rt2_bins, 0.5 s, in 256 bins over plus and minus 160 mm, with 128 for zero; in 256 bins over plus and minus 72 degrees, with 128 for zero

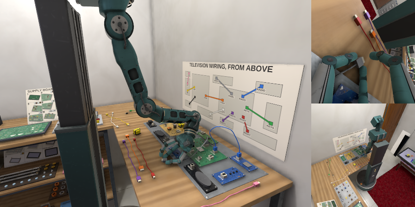R 265 -50 822, -84 -3 -55, -31 86 41, 33, tips 0 -24 152, 22 13 153, -21 12 152. Base. Camera 97 -704 1294, 19 94 -28, 98 -22 -5

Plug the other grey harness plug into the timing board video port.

0 128 128 128 128 128 128 220 128 134 128 121 124 128 132 125 128 128 128 128
